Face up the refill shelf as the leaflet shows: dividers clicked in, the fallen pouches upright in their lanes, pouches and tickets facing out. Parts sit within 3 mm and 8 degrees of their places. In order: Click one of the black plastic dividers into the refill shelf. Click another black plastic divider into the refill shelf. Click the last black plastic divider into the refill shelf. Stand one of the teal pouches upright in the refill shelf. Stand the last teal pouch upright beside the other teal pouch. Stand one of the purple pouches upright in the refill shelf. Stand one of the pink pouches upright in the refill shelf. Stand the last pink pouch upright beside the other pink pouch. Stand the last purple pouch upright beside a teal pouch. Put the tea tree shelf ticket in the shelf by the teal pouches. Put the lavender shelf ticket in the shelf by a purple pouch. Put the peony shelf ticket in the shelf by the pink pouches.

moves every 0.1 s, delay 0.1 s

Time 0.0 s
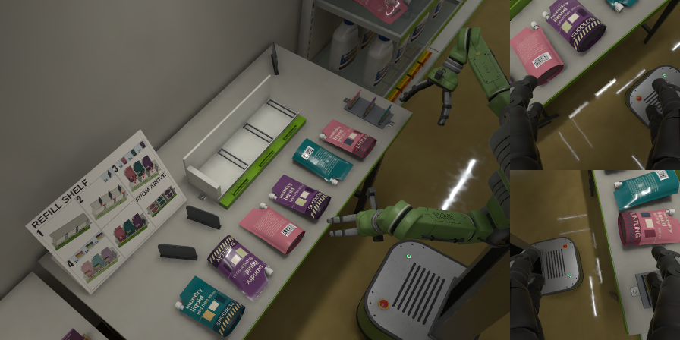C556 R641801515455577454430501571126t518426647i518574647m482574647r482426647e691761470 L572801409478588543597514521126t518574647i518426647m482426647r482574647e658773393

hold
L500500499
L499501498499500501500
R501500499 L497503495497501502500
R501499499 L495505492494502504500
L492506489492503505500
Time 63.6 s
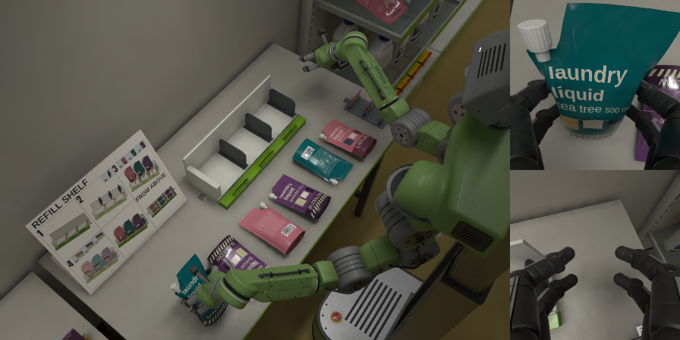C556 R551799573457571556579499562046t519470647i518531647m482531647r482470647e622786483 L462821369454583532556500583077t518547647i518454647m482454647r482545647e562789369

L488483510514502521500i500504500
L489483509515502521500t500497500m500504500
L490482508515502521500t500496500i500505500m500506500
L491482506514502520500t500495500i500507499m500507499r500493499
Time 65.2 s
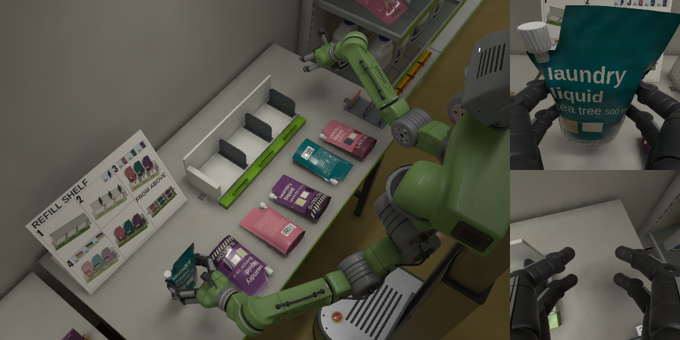C556 R552799573457571556579499562046t519470647i518531647m482531647r482470647e623786483 L453808376424531557560500580077t518547647i518454647m482453647r482545647e571798370

Lm500504500 B466466500
B461461500
B461462500
B465466500
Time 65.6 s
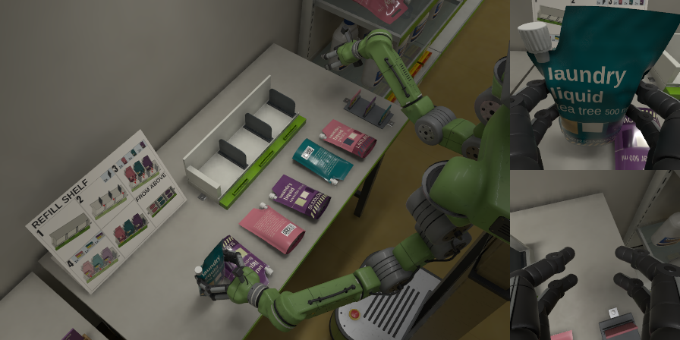C556 R575798576457571556579500562046t519470647i518531647m482531647r482470647e642786485 L476806379424531557560501580077t518547647i518454647m482453647r482546647e590798373

B474475500
B485486500
hold
Lm500505500
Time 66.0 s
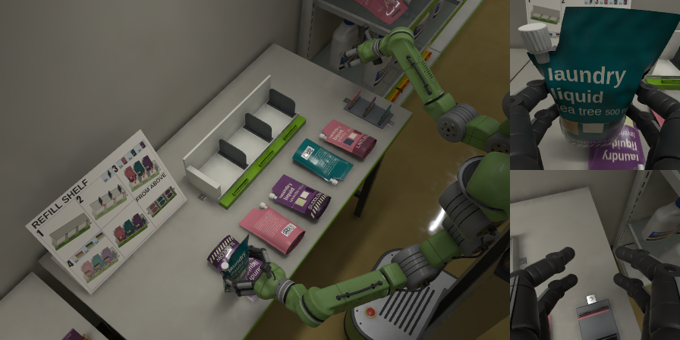C556 R588798578456571555579500562046t519470647i518531647m482531647r482470647e657786488 L489806381424530557560501580077t518547647i518454647m482453647r482546647e605798374

hold
hold
hold
Lr500496500
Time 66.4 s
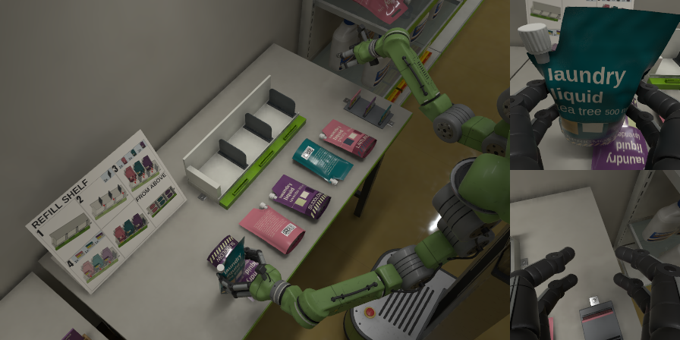C556 R585799577457571556579499562046t519470647i518531647m482531647r482470647e657786487 L486807380424531557560500580077t518547647i518454647m482453647r482546647e605798374

L503497500
hold
hold
hold
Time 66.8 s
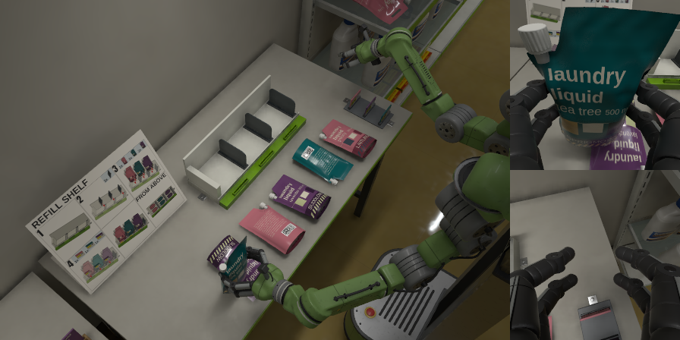C556 R586799577457571556579499562046t519470647i518531647m482531647r482470647e657786487 L487807380424531557560500580077t518547647i518454647m482453647r482546647e605798374

hold
hold
hold
hold
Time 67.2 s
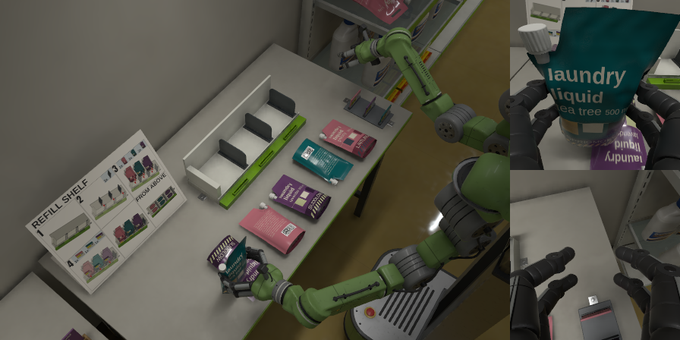C556 R586799577457571556579499562046t519470647i518531647m482531647r482470647e657786487 L487807380424531557560500580077t518547647i518454647m482453647r482546647e605798374

hold
L499494514
L496490529
L494485543
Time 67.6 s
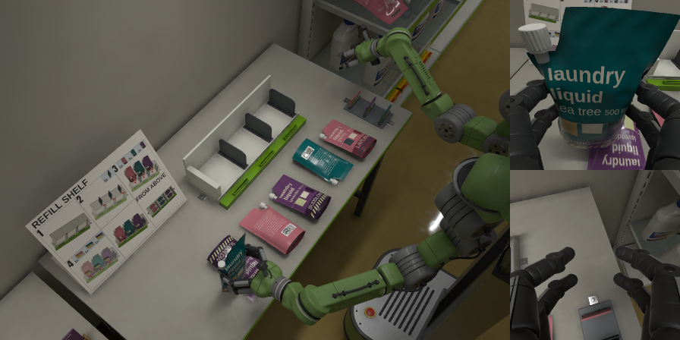C556 R586799577457571556579499562046t519470647i518531647m482531647r482470647e657786487 L487807382424531557560500580077t518547647i518454646m482453647r482546647e605798375

L493483550
L495483555i500505500
L497485555
L501487556
